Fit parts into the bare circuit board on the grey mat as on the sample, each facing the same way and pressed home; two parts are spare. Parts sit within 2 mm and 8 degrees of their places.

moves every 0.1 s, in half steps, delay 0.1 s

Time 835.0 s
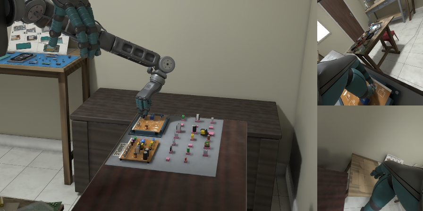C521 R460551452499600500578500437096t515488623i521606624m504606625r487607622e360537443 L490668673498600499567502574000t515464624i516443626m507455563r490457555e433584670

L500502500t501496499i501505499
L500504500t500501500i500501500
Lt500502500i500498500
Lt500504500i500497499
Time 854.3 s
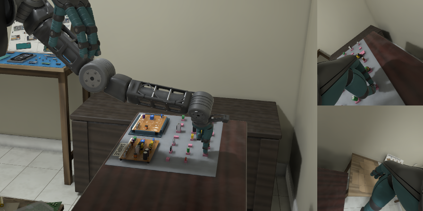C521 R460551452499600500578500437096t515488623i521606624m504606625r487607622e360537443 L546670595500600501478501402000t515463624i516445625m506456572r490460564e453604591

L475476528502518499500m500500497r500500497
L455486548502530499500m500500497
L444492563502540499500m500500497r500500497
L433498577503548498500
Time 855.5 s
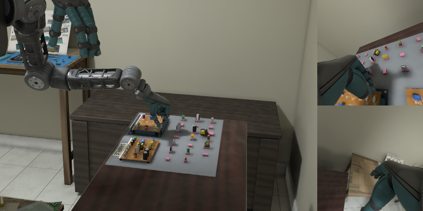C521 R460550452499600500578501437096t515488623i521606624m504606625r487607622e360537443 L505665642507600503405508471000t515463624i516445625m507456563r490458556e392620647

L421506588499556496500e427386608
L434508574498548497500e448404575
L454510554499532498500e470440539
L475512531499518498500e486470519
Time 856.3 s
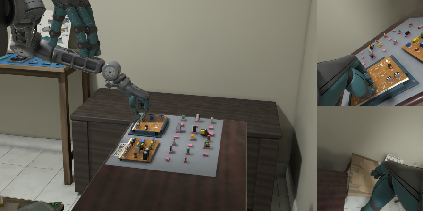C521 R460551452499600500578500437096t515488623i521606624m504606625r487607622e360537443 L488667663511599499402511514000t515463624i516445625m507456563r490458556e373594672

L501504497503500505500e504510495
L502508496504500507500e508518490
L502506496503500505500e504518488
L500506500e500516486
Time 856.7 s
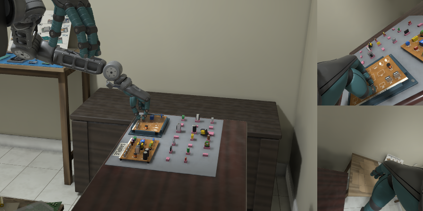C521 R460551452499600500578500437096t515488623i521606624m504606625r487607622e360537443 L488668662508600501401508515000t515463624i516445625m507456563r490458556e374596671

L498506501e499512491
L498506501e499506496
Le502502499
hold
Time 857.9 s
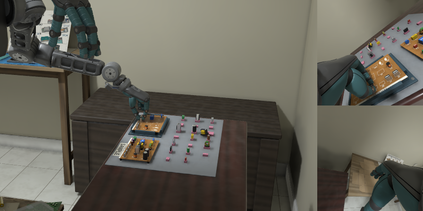C521 R460551452499600500578500437096t515488623i521606624m504606625r487607622e360537443 L488669662511599504402510515000t515463624i516445625m507456563r490458556e373599668

L500504500
hold
hold
L500502500t501496499i501504499
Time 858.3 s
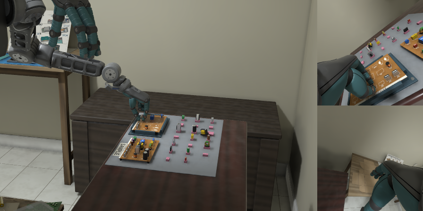C521 R460551452499600500578500437096t515488623i521606624m504606625r487607622e360537443 L488669662510599504402510515000t515463624i516445625m507456563r490458556e373599668

L500504500t500501500i500501500
L500504500t500502500i500498500
hold
hold
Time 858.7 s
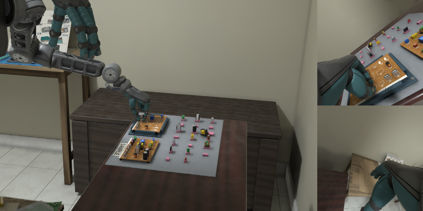C521 R460551452499600500578500437096t515488623i521606624m504606625r487607622e360537443 L488670662510599504402510515000t515465624i516444625m507456563r490458556e373600667

hold
L501484502496496512500
L503470501494494523500t500497501i500504501m500500511r500502510
L506476501497496517500i499499500e519498507
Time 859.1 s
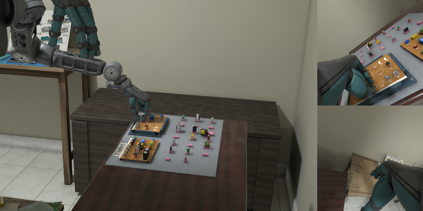C521 R460551452499600500578500437096t515488623i521606624m504606625r487607622e360537443 L488667662502600501401502513000t515464624i516443626m507457565r490459558e375598670

Lt501496501e504512492
L496502498t501497499i501506498
Lt501494497i502512497m500500499r500500499
Lt501490496i503517495m500500497r500500497
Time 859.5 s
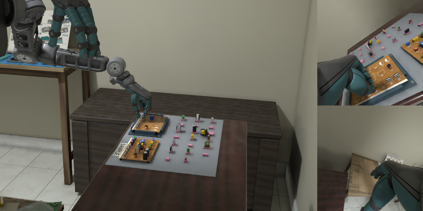C521 R460551452499600500578500437096t515488623i521606624m504606625r487607622e360537443 L488666662499600501401499512000t515463625i516444626m507456574r490460566e376600669

Lt501487495
L499502498m500500497r500500497
L501508497509504499500m500500497r500500497
L503512498517510496500m500500497
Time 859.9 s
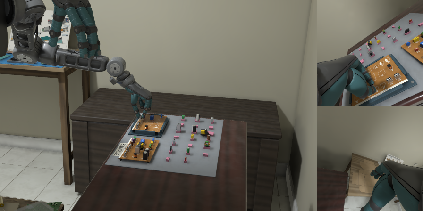C521 R460551452499600500578500437096t515488623i521606624m504606625r487607622e360537443 L488666662500600502401499513000t515463624i517446626m507456570r490460562e376600669

L502510496512508497500m500500497r500500497
L501506497
L500504500m500500497r500499497
L499504503
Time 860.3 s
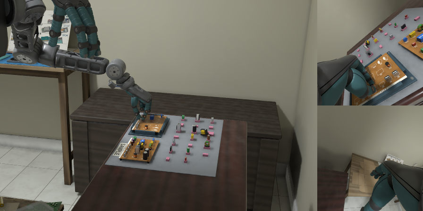C521 R460551452499600500578500437096t515488623i521606624m504606625r487607622e360537443 L488668662502600509401500517000t514463624i517446626m507456567r490460559e376600668

L498506501m500500497r500499498
L500506500
hold
L497506499500500500500t503488496m500499498r500498499
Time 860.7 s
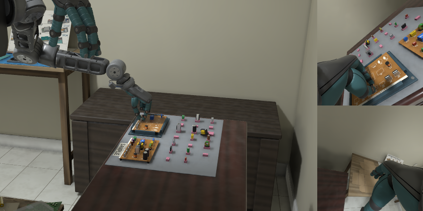C521 R460551452499600500578500437096t515488623i521606624m504606625r487607622e360537443 L489668662502600509401500517000t514463624i517446626m507456564r490459556e376601668

hold
L497504499
hold
L497500499
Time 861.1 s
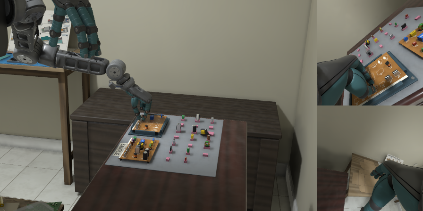C521 R460551452499600500578500437096t515488623i521606624m504606625r487607622e360537443 L488668662502600509401500517000t514463624i517446626m507455562r490457556e376601668

L497496499
L496498498501498494500
L496500498502496489500
L496504498503496491500
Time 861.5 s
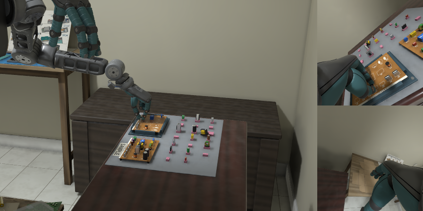C521 R460551452499600500578500437096t515488623i521606624m504606625r487607622e360537443 L488668662504599510401503516000t514463624i517446626m507455562r490457556e375601667

L499506498t504487496
hold
hold
hold
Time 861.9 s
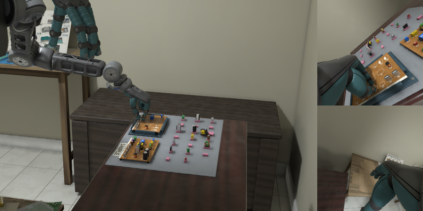C521 R460551452499600500578500437096t515488623i521606624m504606625r487607622e360537443 L488668662507599511401506515000t515463624i517446626m507455562r490457556e373602665

L497500499
L497496499498500501500
L500496500494500499500
L501498502492500498500
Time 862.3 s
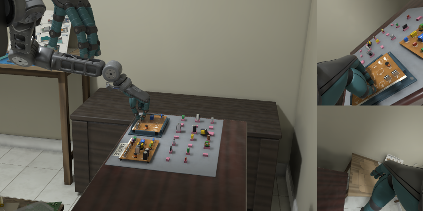C521 R460551452499600500578500437096t515488623i521606624m504606625r487607622e360537443 L488668662507599510401506515000t515463624i517446626m507455562r490457556e373602665

L501504502494500499500
L500506500i501512495
L502506499499500498500
hold
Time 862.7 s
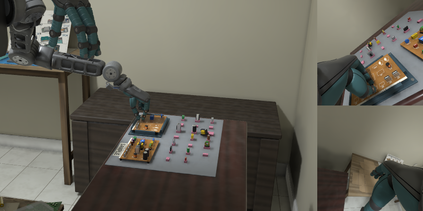C521 R460551452499600500578500437096t515488623i521606624m504606625r487607622e360537443 L488668662508599507401507514000t515463624i516446626m507455562r490457556e373601666

hold
L497500499
L497496499
L498496501
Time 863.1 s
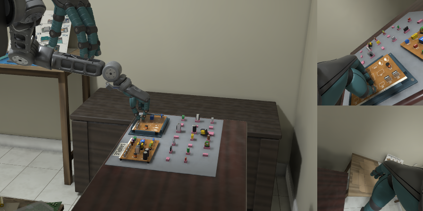C521 R460551452499600500578500437096t515488623i521606624m504606625r487607622e360537443 L488668662508599506401507514000t516463624i516446625m507455562r490457556e372601666

L499498503
L499504503
L500508500
hold
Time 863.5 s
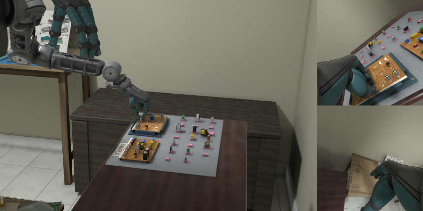C521 R460551452499600500578500437096t515488623i521606624m504606625r487607622e360537443 L488668662509599506401508514000t516463624i516446625m507455562r490457556e372601666

hold
hold
L499500498
L500496500
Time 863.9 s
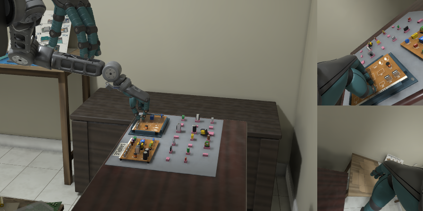C521 R460551452499600500578500437096t515488623i521606624m504606625r487607622e360537443 L488668662509599506401508514000t516463624i516446625m507455562r490457556e372601666

L503496501501502502500
L504498499502504503500t502486495i502512496
L504504499
L502508499
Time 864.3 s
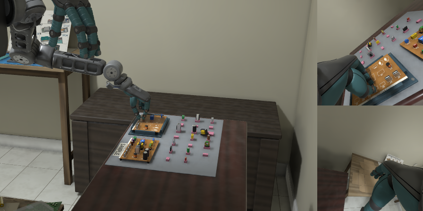C521 R460551452499600500578500437096t515488623i521606624m504606625r487607622e360537443 L488668662507599507401506516000t516463624i516446626m507455562r490457556e373601667

hold
hold
hold
hold
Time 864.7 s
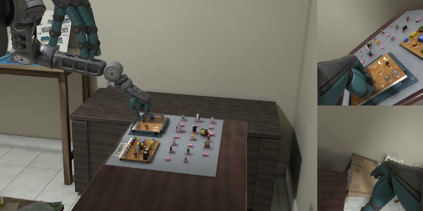C521 R460551452499600500578500437096t515488623i521606624m504606625r487607622e360537443 L488669662507599507401506516000t516462624i516446626m507455562r490457556e374601667

L500502500t501490497i502510497
L500506500t500497499i500503499
Lt500501500i500499500
Lt500503500i499497500
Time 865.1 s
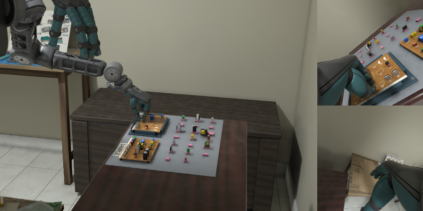C521 R460551452499600500578500437096t515488623i521606624m504606625r487607622e360537443 L488669662507599507401506516000t515464624i516446626m507455562r490457556e374601667

Lt500504500i499495500
hold
Lt500501500i499495500m500500502r500501502
L500488500i500498500m500501505r500502506
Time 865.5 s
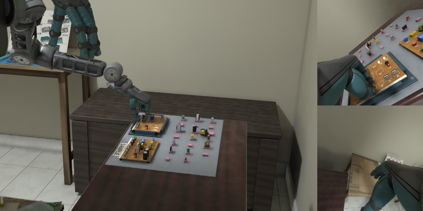C521 R460551452499600500578500437096t515488623i521606624m504606625r487607622e360537443 L488669662507599507401506516004t515467624i516441626m507455562r490457556e374601667

L500476500m500501508r500503506
L501476502496498505500m500501504r500502506
L501486504488494515500t499498500i500504499m499500507r500501506
L499496503488494515500t500495500i501507499r500500504
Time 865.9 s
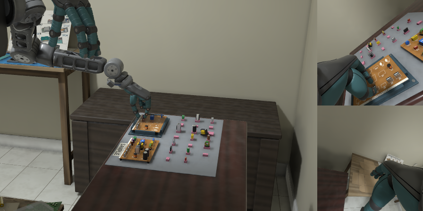C521 R460551452499600500578500437096t515488623i521606624m504606625r487607622e360537443 L488666662504600505401503515004t515467624i516439626m507456569r490460563e374600668

L501502502494498506500i501506500
L500506500t500496500i500505500
Lt500496500i501505500
Lt500496500
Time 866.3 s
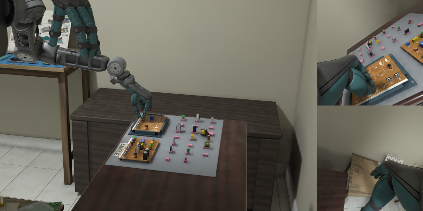C521 R460551452499600500578500437096t515488623i521606624m504606625r487607622e360537443 L488666662499600501401499513000t515461624i516447626m506456574r490460566e376599669

Lt500496500
Lt500496499i500505499
L500502500t500493497i501508497m500500498r500500498
L502504499t500495498i500506498m500500497r500500497
L499512498i501505498r500500497
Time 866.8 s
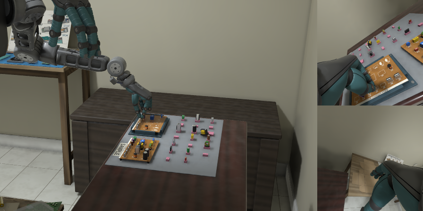C521 R460551452499600500578500437096t515488623i521606624m504606625r487607622e360537443 L488666662499600501401499513000t515460625i517449625m506456574r490460566e377599669

L493522500m501500497r500500497
L488530500i501506498r500499498
L480538499t501490497i502510497m500500497r500499498
L478540500t501491497i501508497m500500497r500499498
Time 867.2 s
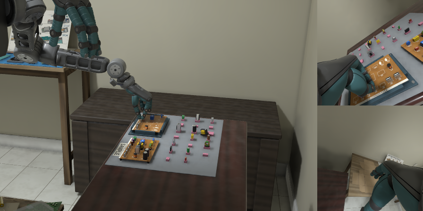C521 R460550452500600500578500437096t515488623i521606624m504606625r487607622e360537443 L488667662501600501401501513000t515461624i517449625m507456570r490459562e376600669

Lm500500498
L478538500
hold
hold
L486518500
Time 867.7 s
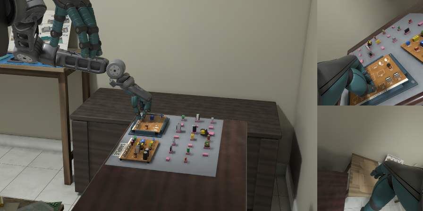C521 R460551452500600500578500437096t515488623i521606624m504606625r487607622e360537443 L488668662502600501401502513000t515461624i517450625m507456567r490458560e375600668

L496492501
L501486502
L504488502
Lt501491497i501509497
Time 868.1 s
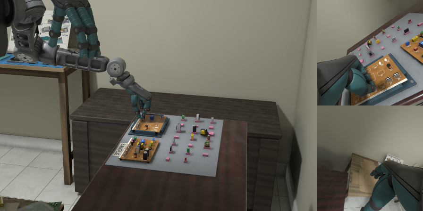C521 R460551452499600500578500437096t515488623i521606624m504606625r487607622e360537443 L488666662499600501401499513000t515460624i517449625m507456567r490458560e376599669

Lt502489497i502510497m500500499r500500499
Lt501488497i502512496m500500498r500499498
L510494489t501487496i502513495m500500498
L520488472t501491497i501507497
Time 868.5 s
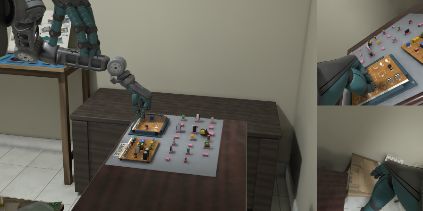C521 R460550452499600500578500437096t515488623i521606624m504606625r487607622e360537443 L488666662499600501401499513000t514460625i517450625m507456566r490458558e377599669

L541488442500504500500t501494498i500503499
L559494416500506500500t501496498i501502499m500500502r500501502
L573498397500506500500t501498499i501501500m500500503r500501503
L578500389500506500500t501504499i500496500m500500506r500501505
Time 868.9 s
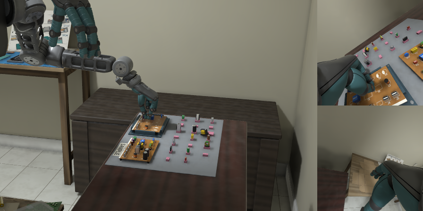C521 R460551452499600500578500437096t515488623i521606624m504606625r487607622e360537443 L496664651499600501401499515000t514459624i517448626m507456565r490458558e385603668

L576502390500506500500t501508500i499491500m500500506r500501505
L572502395499506498500t500509500i498491499m500500506r500501505
L558506417499506498500i499492499
L540510445
